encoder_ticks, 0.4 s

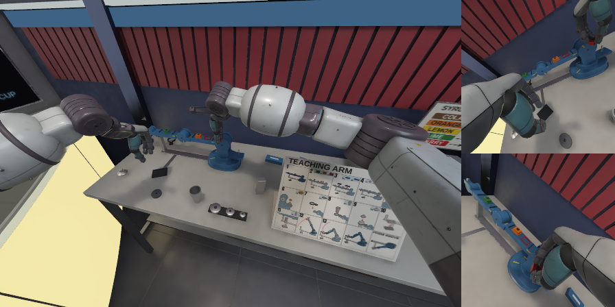R joints 104 20 -83 91 52 -79 66, 802 99 1076, -2 1 -100, 99 11 -2, 15, tips 21 37 153, 30 72 155, 6 74 154. L joints 72 73 -46 119 59 -74 43, 658 380 1080, -1 0 -100, -100 -1 1, 30, tips 21 -32 153, 30 -83 155, 5 -83 155. Torso joints 500. Base. Head 3 39. Camera 188 5 1480, 78 4 -63, 5 -100 0
3236,2272,1102,3078,2645,1153,2796,15,21,37,153,30,72,155,6,74,154,2862,2878,1524,3405,2723,1211,2539,30,21,-32,153,30,-83,155,5,-83,155,500,0,0,2048,2083,2492

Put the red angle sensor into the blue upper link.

3249,2127,1088,2849,2609,1130,2865,1,22,52,149,30,61,151,6,70,153,2862,2879,1524,3405,2724,1212,2540,30,22,-32,154,30,-83,155,5,-83,155,500,0,0,2048,2082,2492
